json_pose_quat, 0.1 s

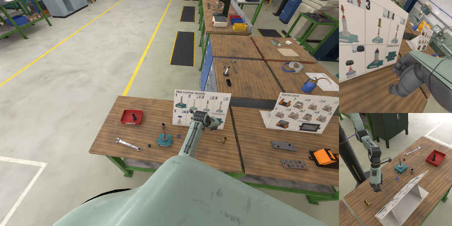R 56 -619 130, 1 1 -100, -57 -82 -1, 40, tips 19 27 149, 31 86 150, 9 86 150, -13 49 79. Base. Head -62 52. Camera 65 -67 926, 29 -54 -79, -88 -47 0
{"arm": {"position": [0.056, -0.619, 0.130], "rotation": [0.005, -0.954, 0.298, -0.004], "gripper": 0.040, "thumb": [0.019, 0.027, 0.149], "index": [0.031, 0.086, 0.150], "middle": [0.009, 0.086, 0.150], "ring": [-0.013, 0.049, 0.079]}, "base": [0.000, 0.000, 0.000], "head": [-1.083, 0.906]}

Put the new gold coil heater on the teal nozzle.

{"arm": {"position": [-0.001, -0.630, 0.132], "rotation": [0.001, -0.938, 0.348, -0.001], "gripper": 0.041}}
